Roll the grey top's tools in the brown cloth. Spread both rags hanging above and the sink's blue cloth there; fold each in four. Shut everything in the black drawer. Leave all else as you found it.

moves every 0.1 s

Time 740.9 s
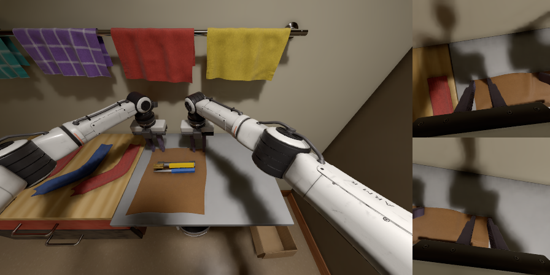C542 R492621364500599510600500501035e538549297 L444621364499599510600501501035e407554292 E500542

R500504501 L500503501
R500505501 L500504501
R500506501 L500505500
L500505500
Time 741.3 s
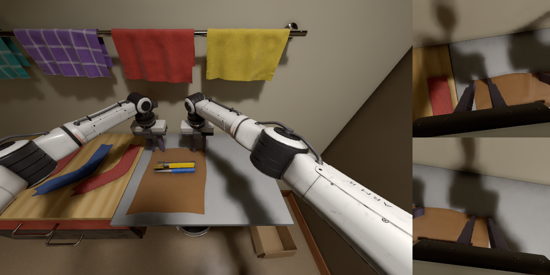C542 R492621364500599511600500501035e536549297 L444621365499599511600500501035e407554292 E500542

R500505501500500500494 L500505500500500500494
hold
R499505501
hold
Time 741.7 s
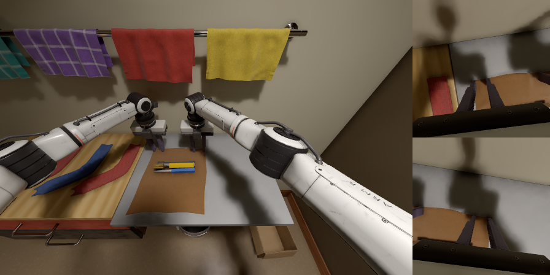C542 R492621364500599511600500501032e536549297 L444621365499599511600500501029e407554292 E500542

L500506500
hold
R500505500500500500495 L500505500499500500495
L501505500
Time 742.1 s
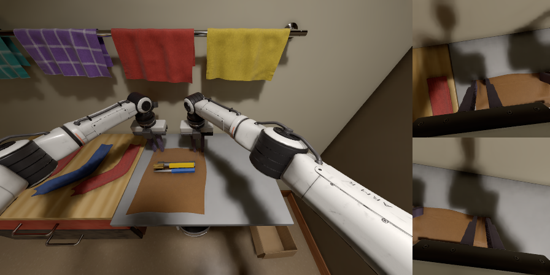C542 R492621364500599511600500501025e536549297 L444621365499599510600500501025e407554292 E500542

R499505500499500500495 L501505500500500500494
R498505500 L502505500
R498505500500501500494 L502505500500500500495
R498505500 L503505500
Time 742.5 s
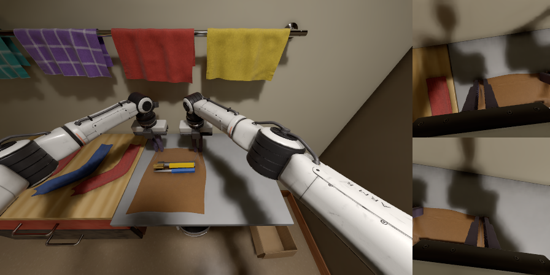C542 R491621364500599511600499501014e534549296 L445621365499599511600501501014e408554293 E500542

R498505500500500501496 L502505500499500500495
L502505500
R498506501499500500497 L502505500500500500497
L503505500
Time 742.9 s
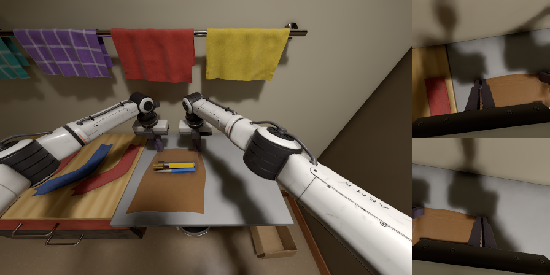C542 R490621364500599510600500501005e532548295 L446621365499599511600501501007e408554293 E500542

R497505500500500500495 L502506500
R497505500 L503506500
R497505500
R496506500 L502505500
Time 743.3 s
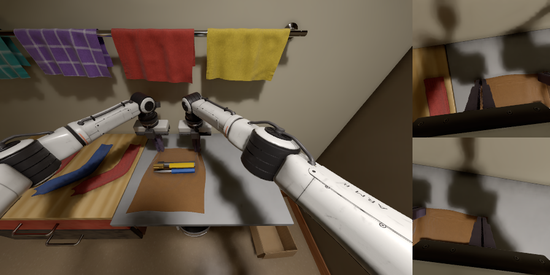C542 R490621364500599511600500501002e531548295 L446621365499599511600501501007e409554293 E500542

R500501501 L500501501
R500501501500500500500
hold
hold
hold
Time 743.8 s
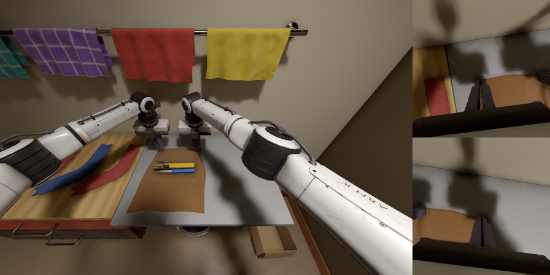C542 R490621364500599511600500501002e531547295 L446621365499599511600501501007e409554293 E500542

hold
hold
hold
L500501500
R500498500501500501500 L500498499502500499500
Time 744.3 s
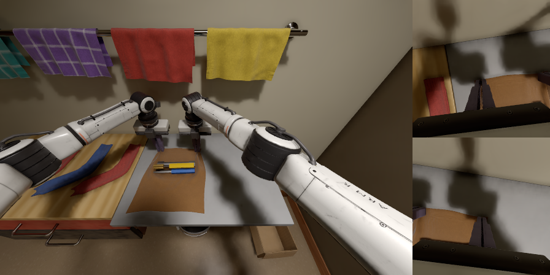C542 R490621364500599511600500501002e531548295 L446621365499599511600501501007e409554293 E500542

R500495500503500502500 L499495498503500498500
R501492499505500503500 L499491497505500497500
R501489497506499503500 L500488495506501497500
R501487495506499504500 L499487494506501497500
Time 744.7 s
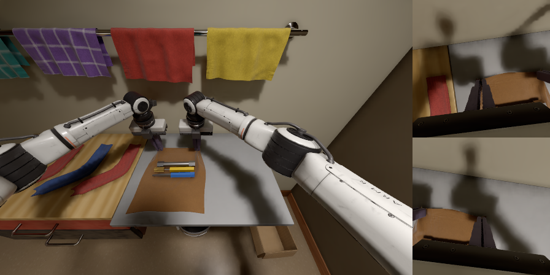C542 R490618364497598518600503502002e546551298 L446617363503598518600497500007e402554289 E500542

R500486494506499504500 L500486493506501496500
R500485493506499504500 L500486492507501496500
R500485491505499503500 L500486492507501497500
R500487490505499503500 L500487491506500497500
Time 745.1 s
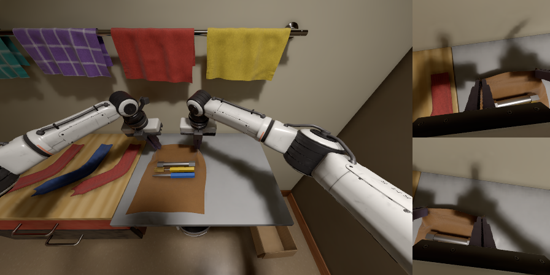C542 R491611360491596527600508503002e558553300 L446611360508596528600492498007e393554283 E500542

R500488490506500503500 L500488490505500497500
R500489489506500502500 L500489489505501498500
R500490488506499501500 L500490488506501498500
R500491488506499502500e514498500 L500490487506501498500
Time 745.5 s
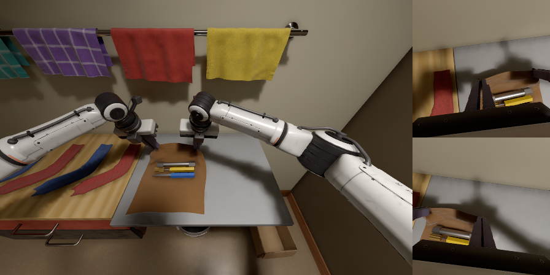C542 R491606355488592537599511505002e566554299 L446606355512592537599489496007e386554277 E500542

R500491487506499502500 L500491487506501498500
R500493486506499501500 L501493486506500499500
R500495486505500500500 L501495486506500500500
R500496486506500500500 L500496485506500500500
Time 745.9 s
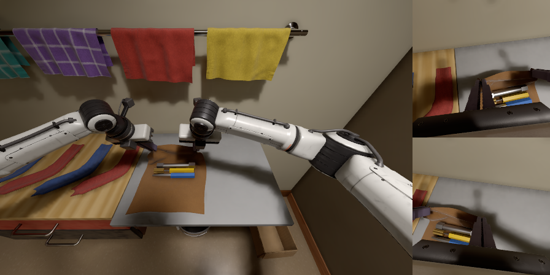C542 R491603349486588545599512507002e572554299 L446603349513588546599488495007e381553270 E500542

R500497485506500500500 L500497485506500500500
R501498484506500500500 L500498485506500500500
R500499485506500500500 L500500485506500500500
R500502485506500500500 L500502486506501500500
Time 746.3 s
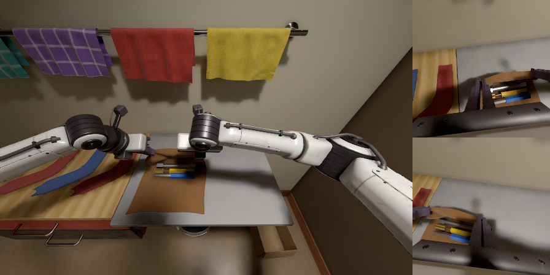C542 R491602343486583554599512508002e574556298 L446602342513583554599489494007e376553263 E500542

R500504486506500500500 L500504486506501500500
R500505486507500500500 L500505486507500500500
R500506486507500500500 L500506486507500500500
R500508487506500500500 L500508487506500499500
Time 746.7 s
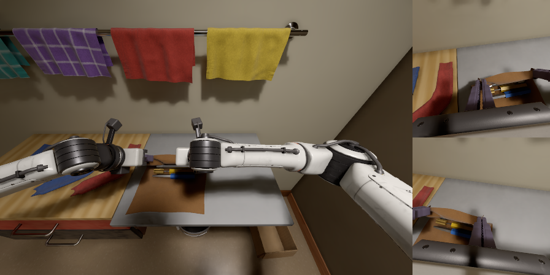C542 R491604336486577562599511510002e575559297 L446604336513577562599490492007e372554256 E500542

R500509488505500500500 L500509488505500500500
R500511489505500500500e499506498 L500511489505500500500
R500512490505500500500 L501512490505500500500
R500511492504500500500 L500511492504500500500
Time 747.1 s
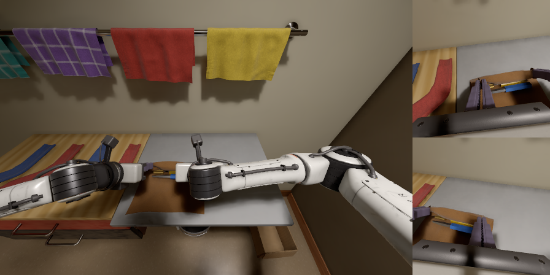C542 R491608331486572568599510510002e575563296 L446608331513572569599490491007e370555251 E500542

R500511494503500500500 L500511494503500500500e498500495
R500510496502500500500 L500510495502500500500
R500508497502500500500 L500507497502500500500
hold
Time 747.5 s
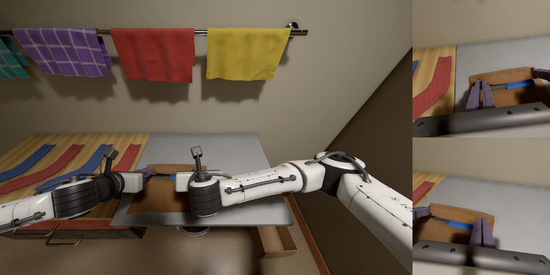C542 R491612329486569571599510510002e575566294 L446612329513569571599490491007e370556249 E500542

hold
hold
hold
hold
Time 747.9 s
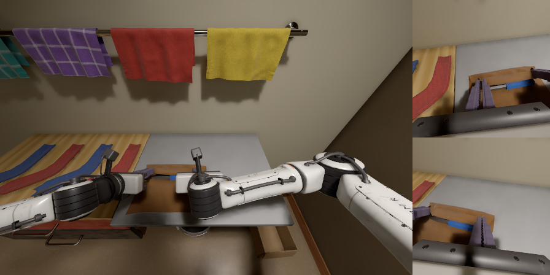C542 R491613329486569571599510511002e575566294 L446613329513569571599490491007e370556249 E500542

R500500499501500500500 L500501499501500500500
R500500497503500500500 L500501497503500500500
R500500494504499500500 L500500494504500500500
R500500492505499500500 L500499493505500500500
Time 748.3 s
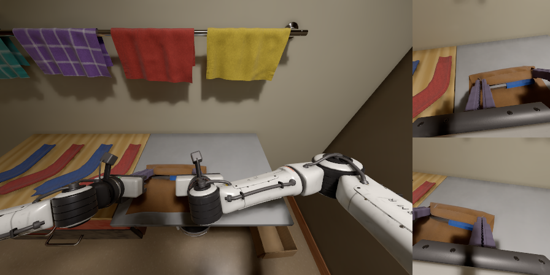C542 R491613328485566574599509511002e574567294 L446613327513566574599491490007e370556247 E500542

R500500492506500500500 L500500492506499500500
R500500491507500500500 L500500491507499500500
R500502491507500500500 L500501491506500500500
R500503491506500500500 L500503491506500500500
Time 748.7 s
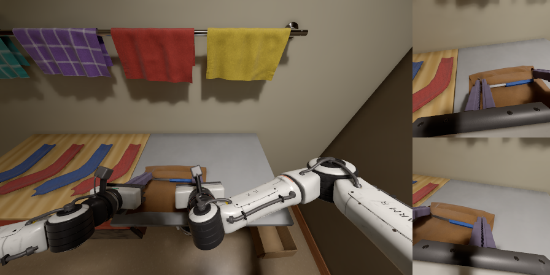C542 R491613324485558580599508512002e573569293 L446613324513559580599492490007e369558244 E500542

R500504492505500500500e494504499 L500504492506500500500
R500504492505500500500e494503499 L500504492505500500500
R500504493504500500500 L500504493504500500500
R500505494503500500500 L501505494504500500500
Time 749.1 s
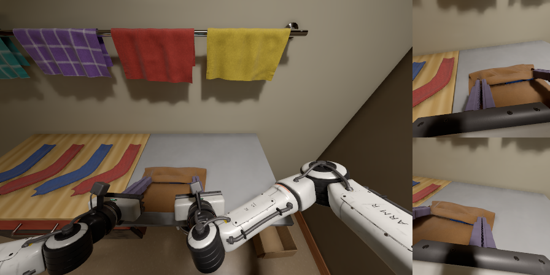C542 R491614321485552584599507513002e570572292 L446615320513552584599493490007e369560241 E500542

R500506496502500500500 L501505496
R500505497502500500500 L500503497502500500500
hold
hold
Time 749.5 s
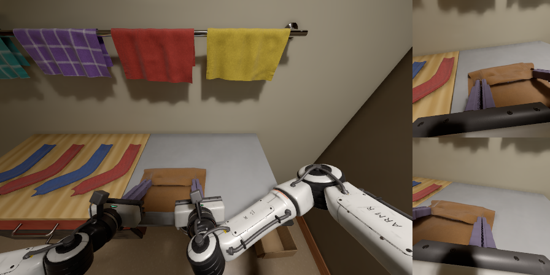C542 R491616319485549586599507513002e569573292 L446616319513549586599493489007e369561240 E500542

L500501501
hold
hold
L500500500
R501501501500500500510 L500500500500500500503
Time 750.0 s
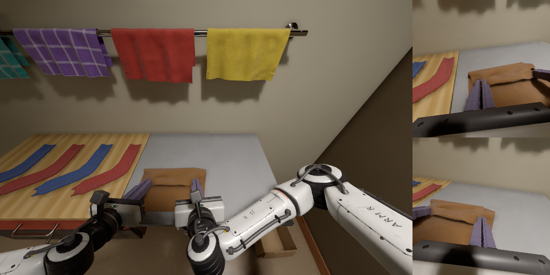C542 R491616319485550586599507513002e569573292 L446616319513549586599493489007e369561240 E500542

R502501501500500500507 L498500500
R504501500500500500515 L496500499500501500511
R504500500 L496500499
R504500500500501500514 L497500499500500500520
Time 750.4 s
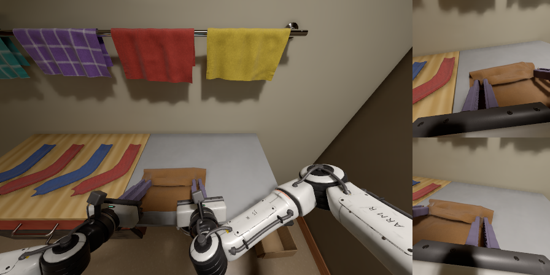C542 R492616319485549586599507513008e571573291 L445616319513549586599493488018e368559239 E500542

R504499500 L496500499
R504499499 L496500499
L498499500
hold
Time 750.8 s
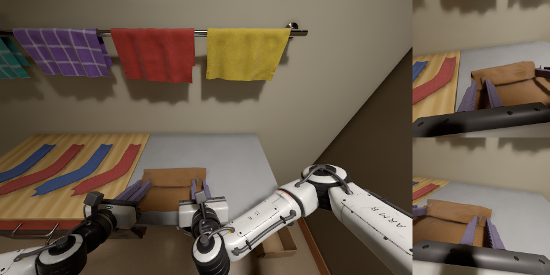C542 R494616319486549586599507512026e572573291 L444616318513549586599493489027e368558238 E500542

hold
hold
hold
R501498498498500500503 L499498498498500500500
R503495495496499499504 L498496496496500500504
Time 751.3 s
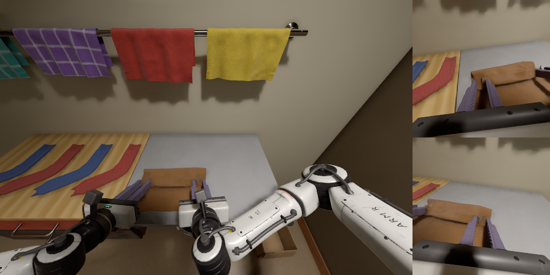C542 R494615318486551585599507513026e572573291 L444615318513551585599493489027e367557237 E500542

R505492494494499500500 L498496497
R505491494494499500500
R503494496496500500500
hold
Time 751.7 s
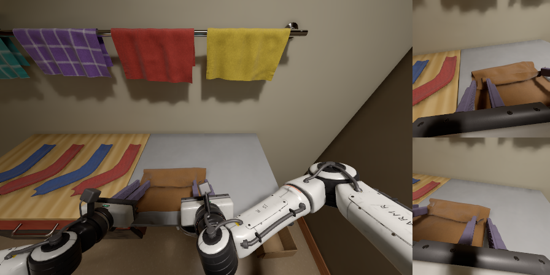C542 R496612316485557581599508513030e575571292 L443615317513552584599493489031e367555237 E500542

R501500500500500500500
hold
R500500500
hold
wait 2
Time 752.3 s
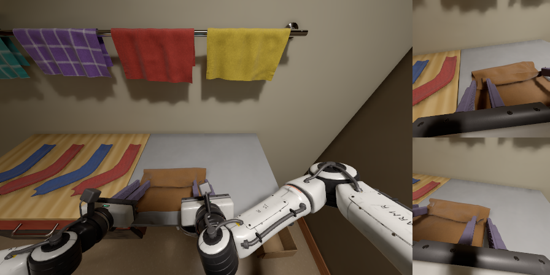C542 R496612316485557581599508513030e575571292 L443615317513552584599493489031e367555237 E500542

R500498500e499495502 L500498500
R500491500e499488502 L500491500e500491501
R500483500e500482501 L500483500e500483501
R500479500e500479500 L500479500e500479500
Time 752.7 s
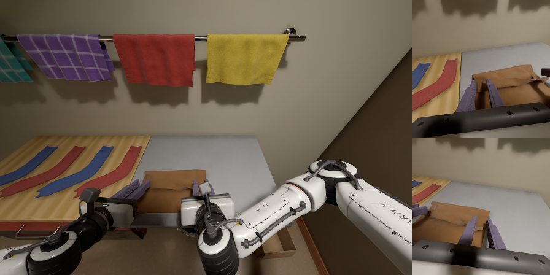C542 R496612316485557581599508513030e575571292 L443614317513552584599493489031e367556237 E500542

R500481500e500480500 L500481500e500480500
R500487500e500486500 L500487500e500486500
hold
hold
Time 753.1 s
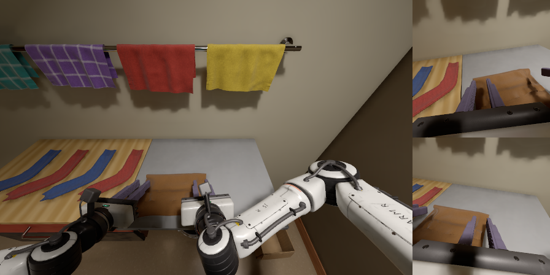C542 R496612316485557581599508513030e575570292 L443615317513552584599493489031e367555237 E500542

hold
hold
hold
R503499500497499501497 L502499505498499501509
R506499499495498502500 L505499509495498502500
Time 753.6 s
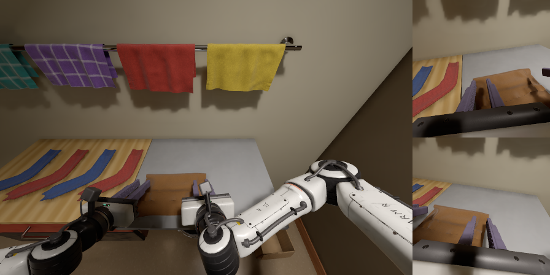C542 R496612316484558580599509513030e576570292 L443614318512553584599493490031e367556238 E500542

R509500498492496503500 L509498513493497502500
R510500497491495504500 L511498515491497503513
R508500496492493502492 L511498514490500505500
R505500496494490500491 L511499510491504506505
